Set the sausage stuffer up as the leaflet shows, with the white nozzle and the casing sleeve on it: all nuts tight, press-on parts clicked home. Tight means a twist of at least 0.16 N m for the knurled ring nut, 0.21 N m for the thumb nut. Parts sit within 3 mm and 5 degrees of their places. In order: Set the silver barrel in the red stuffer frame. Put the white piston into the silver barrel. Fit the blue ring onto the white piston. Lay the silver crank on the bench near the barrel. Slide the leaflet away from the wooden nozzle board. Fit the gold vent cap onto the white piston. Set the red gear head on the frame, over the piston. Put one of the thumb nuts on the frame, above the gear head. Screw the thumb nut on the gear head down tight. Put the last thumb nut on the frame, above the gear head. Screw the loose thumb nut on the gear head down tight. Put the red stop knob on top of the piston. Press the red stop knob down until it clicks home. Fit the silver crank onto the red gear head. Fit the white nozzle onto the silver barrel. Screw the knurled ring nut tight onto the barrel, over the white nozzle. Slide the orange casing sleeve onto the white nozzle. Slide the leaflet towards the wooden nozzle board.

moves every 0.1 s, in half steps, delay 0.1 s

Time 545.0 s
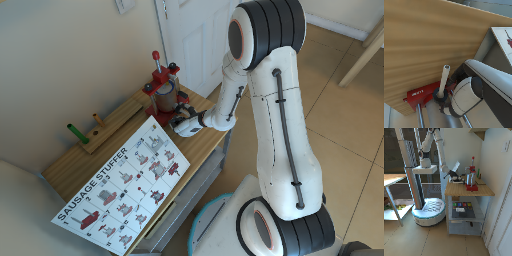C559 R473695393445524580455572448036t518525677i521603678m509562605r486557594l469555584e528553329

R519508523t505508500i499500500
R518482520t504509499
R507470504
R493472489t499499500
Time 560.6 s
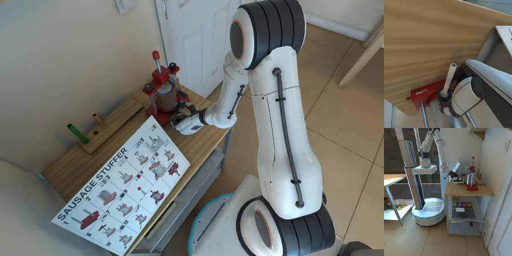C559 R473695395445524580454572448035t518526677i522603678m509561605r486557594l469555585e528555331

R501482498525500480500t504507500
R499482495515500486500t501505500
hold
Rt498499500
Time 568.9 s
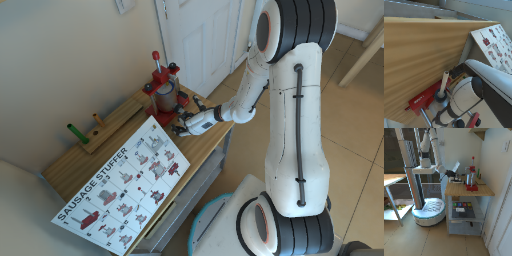C559 R482691389440531574444549434136t522484675i534649677m509648678r486557594l469556585e539553331

R527442497503492495500t499515501i500487501m500489500
R541414496506486490500t499510500i500489500m500488500
R551398493513478482500t500509500i500489500m500488500
R553392492521472475500t500511500i500490500m500488500
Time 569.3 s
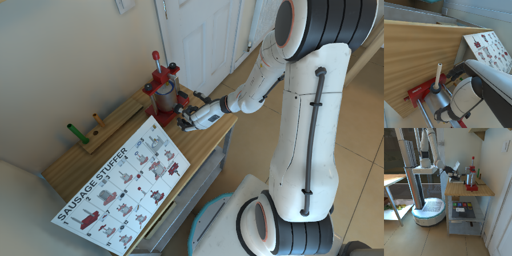C559 R488677388436532570452555431110t521502677i533633678m509634678r486557594l469556585e543544321

R549396492528466472500t500511500i500489500m500488500
R537406492533462471500t500509500i500490500m500488500
R522420494538458474500t500509500i500490500m500488500
R507432495538454478500t500508500i500489500m500488500
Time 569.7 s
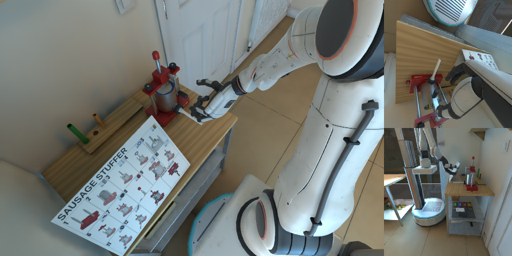C559 R497656385426532559483576438082t521515677i533619678m509618678r486557594l469556585e545531299

R496440495537452480500t500509500i500489500m500488500
R485448494538450483500t500509500i500488500m500488500
R476454493538448487500t500509500i500487500m500487500
R471462490536448491500t500510500i500487500m500494500
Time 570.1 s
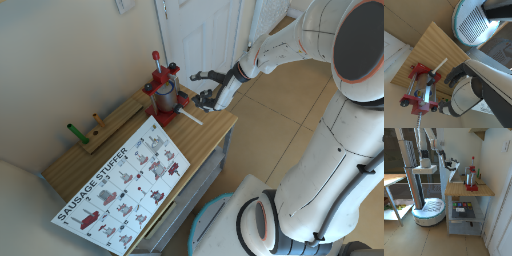C559 R495643383412530538515591462055t521526677i533604678m509602678r486557594l469556585e545527288

R465466489534448490500t500511500i500493500m500494500
R460468486535444492500t500502499i500498499m500497499r500501499
R459472483533444496500t501511497i499493498m500491498r499501497l501500498
R457476482532444498500t500503500i500499500m500499500r499500500l501500500
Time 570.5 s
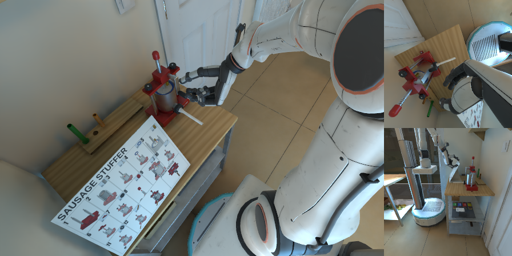C559 R488637379405530512529595491037t521536677i533594678m509594678r486557594l469556585e543526285

R457478479531446499500t500508498i500497499m500497499r500500499l501500499
R455482478530446501500t499496501i501502501m500503501r500500501l500500501
R454484476530444504500t500502500i500499500m500499500
R453486473530444504500t501512498i499495499m500495499r500500498l500500498
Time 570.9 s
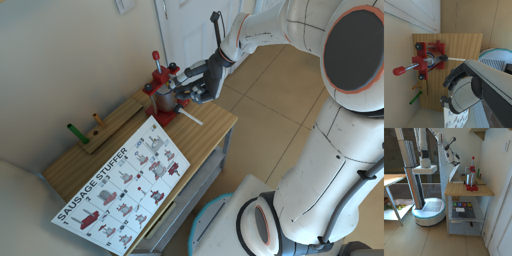C559 R477632372409533475525592530030t521541676i534592678m509592677r486557593l470556584e542527287

R453488473529444505500t500500501i500501500m500501500r500500501l500499500
R456490472528444507500
R456492472529444510500
R457494470529444510500
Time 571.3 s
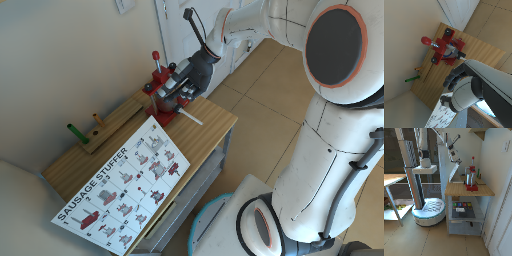C559 R468630365425539446502583556029t521542677i533592678m509592677r486557594l469555584e539528290

R462496473524452510500
R479498485515474506500t500499500
R496500495502494504500
hold
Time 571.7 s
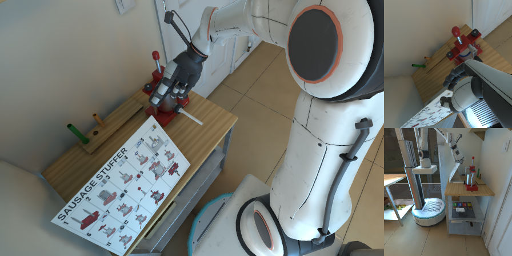C559 R462630360441544433481573565031t521540677i534593678m509593677r486557594l469555584e537529293

R503498499
R496498495503494502500
R482498487515474506500
R467498481523454511500
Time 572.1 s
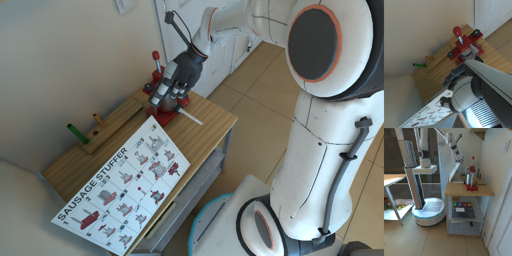C559 R461630359442545431477572566032t521540677i534593678m509593677r486557594l469555584e536529294

R459500479529446514500
R461504480530446515500
R463506481530446515500
R461508484530446515500
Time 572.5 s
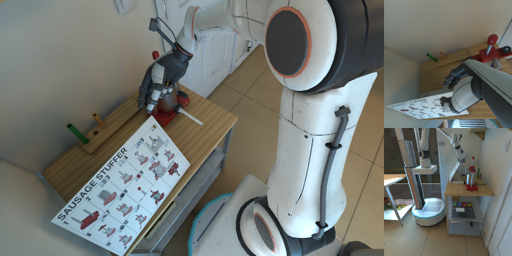C559 R455631355464554424449556565032t521540677i534593678m509593677r486557594l469555584e532531298

R461510487529448517500
R461512491530448520500
R460514493530450520500
R456518495530450520500
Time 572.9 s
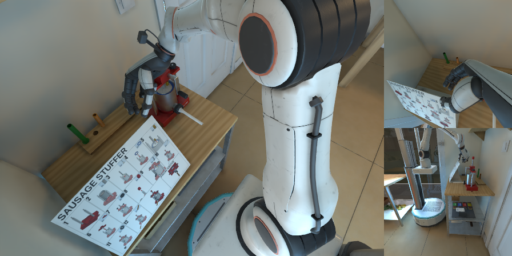C559 R448634352487569429419534548032t521540677i534593678m509593677r486557594l469555584e526535303

R454520499532450521500
R454522503532452521500
R452524507534452522500
R448528509533452524500
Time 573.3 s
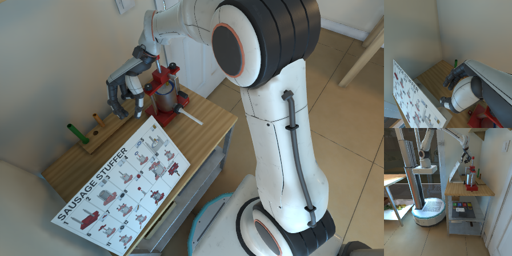C559 R437641354502585448402511514032t521540677i534593678m509593677r486557594l469555584e519539308

R444532513534450525500
R439536518534452525500
R434538522534454525500
R429542526537454524500
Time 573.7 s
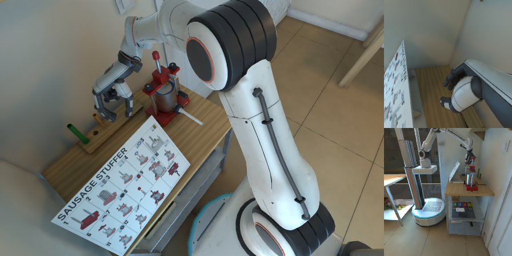C559 R425647358502595469402496481032t521540677i534593678m509593677r486557594l469555584e511546313

R425546530539456525500
R421550533539458525500
R419554536539460525500
R419558540539462525500
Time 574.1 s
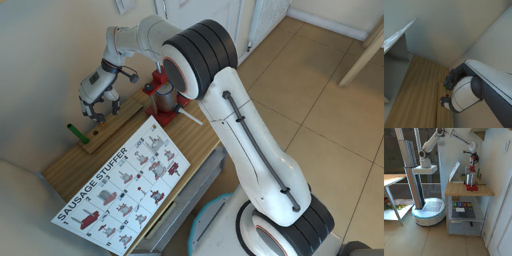C559 R406659367490599499418491444032t521540677i534593678m509593677r486557594l469555584e500557318

R420560546540466523500
R427558545537472519500
R441548537530480515500
R460534530522488513500
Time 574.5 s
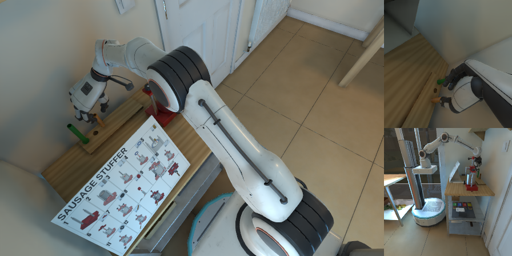C559 R387672377473594521436499424032t521540677i534593678m509593677r486557594l469555584e491572323

R481514517
R499502506504500505500
hold
hold
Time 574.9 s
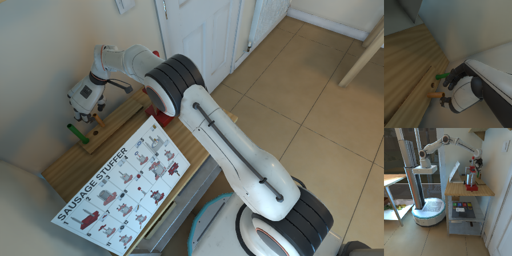C559 R383675380468591526439501421032t521540677i534593678m509593677r486557594l469555584e488577324

hold
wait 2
R503496499
hold
R503498499
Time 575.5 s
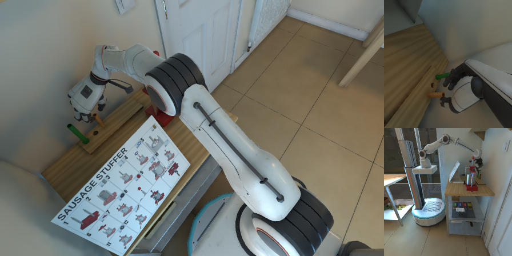C559 R383675381468591527438501421032t521540677i534593678m509593677r486557594l469555584e488577324

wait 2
R500506500
R495516501
R490528501
R488534505
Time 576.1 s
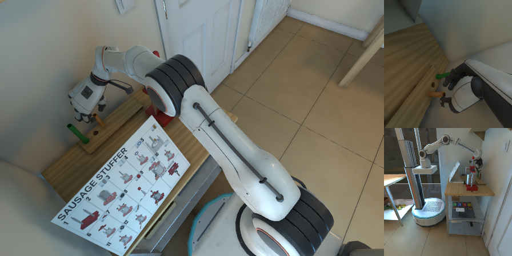C559 R383676381468591526438501421032t521540677i534593678m509593677r486557594l469555584e488578325

R490534506500498500500
R492530507
R494522506502500501500
R494516506
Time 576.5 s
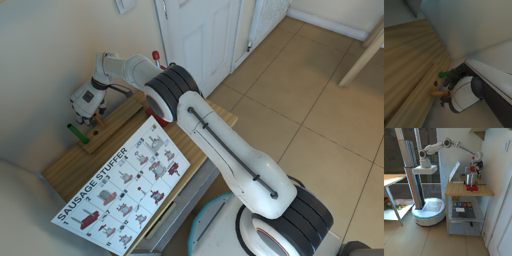C559 R380685382468591526439501421032t521540677i534593678m509593677r486557594l469555584e485587327

R498508503
hold
R503498499
hold
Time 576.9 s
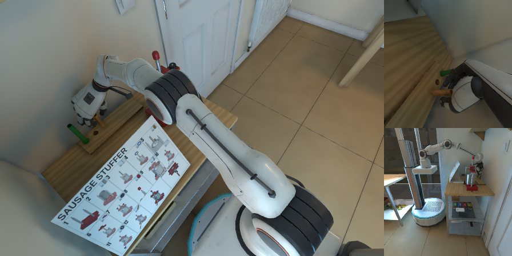C559 R379687383468591526439502421032t521540677i534593678m509593677r486557594l469555584e485589327

Rt500502499
R500498500t500508499i500494500m500494500
R498498503t500511500i500489500m500489500
Rt500500501i500499500m500501500
Rt501504499i500498499m500499499r500500499l501501499
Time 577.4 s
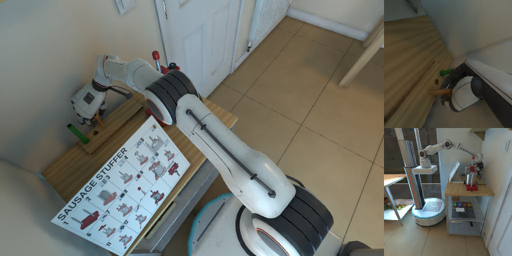C559 R379687383468591527439502421019t521547676i534587678m509587678r486557594l469555584e484590327

Rt501511497i499496499m500495498r500500496l501501497
Rt501516495i499491498m499490497r500500496l501501496
Rm499492498r500500496l501501496
Rr500500496l501501496
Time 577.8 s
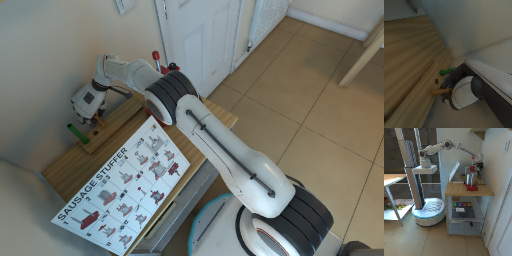C559 R379687384468591527439502421012t522551676i533584677m509585677r486557591l470556581e484590327

Rt500511497r500500496
Rr500501496l500501497
Rr500501496l500501497
hold
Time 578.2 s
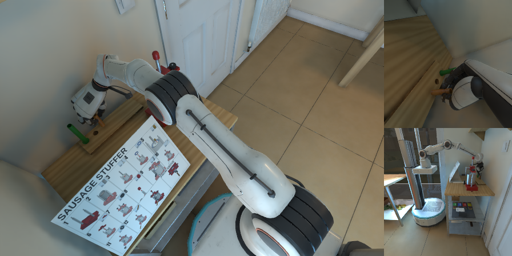C559 R379687384468591527439502421012t522552675i534583677m508585678r486557586l470557577e484590327

Rr500501496l500501497
R501490498
R501480498
R501468498i499496499r499502498l500501499
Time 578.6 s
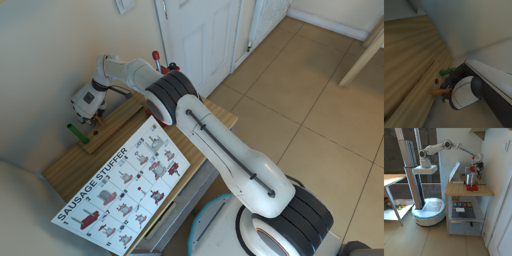C559 R379687384468591527439502421011t522552676i534583677m508585678r486558581l469559573e484590327

R503462499
R503458499
R501454498
R501464498
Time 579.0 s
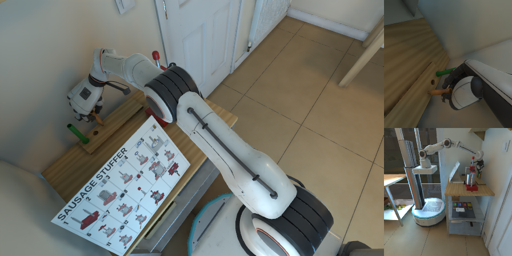C559 R379681383468591527439502421012t522552676i534584677m508585678r486560580l469560572e485586326

hold
hold
hold
Rt499510497i499495498r500501499
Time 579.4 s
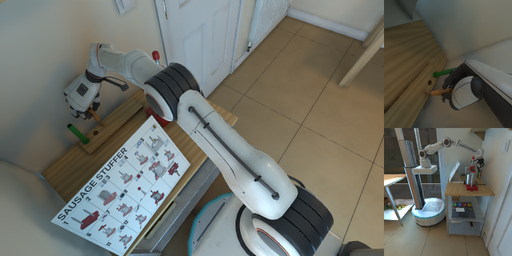C559 R379675383468591527439502421011t522552676i533583677m508585678r486560580l469560572e486584326

R504492493496502500500
R511482477485508498500
R520470458470514496500
R528454440456520495500
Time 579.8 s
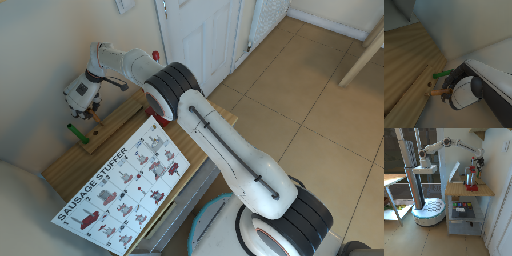C559 R379674381469592523437498423011t522551676i533583677m508585678r486561579l469560572e486582325

R538444432447526492500
R545436431443530490500
R550434439444530488500
R556430447443530487500
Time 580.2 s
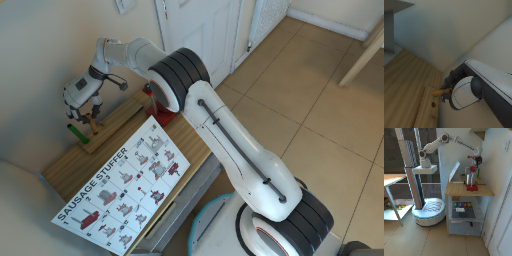C559 R387664366476597494423477440011t522551676i533583677m508585678r486561579l469560572e491572324

R561430459444530486500
R567430469445530484500
R572430475446532482500i499497499m500492496
R578434481447532480500
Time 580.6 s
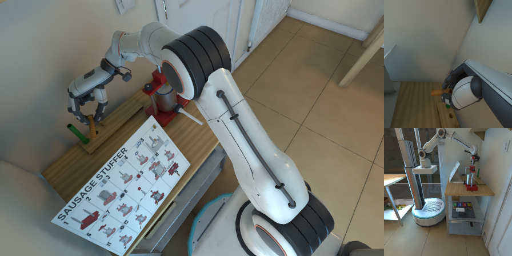C559 R400648355479590460410467472011t522551676i533583677m508585678r486561579l469560572e500560322

R583438488448532479500
R591442495449534477500
R597448501451534476500
R602456504452534475500
